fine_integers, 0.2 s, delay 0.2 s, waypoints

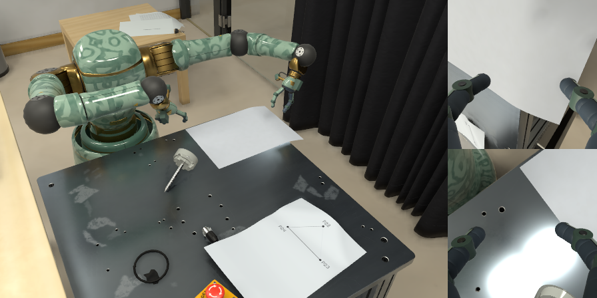R 347 99 88, -31 39 -87, 56 81 16, 47, tips 0 -31 97, 0 27 97. L 391 427 51, 15 -59 -80, -1 80 -59, 47, tips 0 31 96, 0 -27 97. Camera 1238 -247 761, -67 38 -63, 50 87 0
34678,9913,8799,-7426,-25767,-4139,4724,0,-3091,9654,0,2722,9700,39142,42728,5131,-854,28472,-9372,4682,0,3114,9639,0,-2657,9666

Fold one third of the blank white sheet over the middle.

33929,15506,5161,-11393,-20365,-6450,3850,0,-2519,9608,0,2213,9639,39221,46222,917,-1330,26179,-14150,3597,0,2288,9592,0,-1915,9555
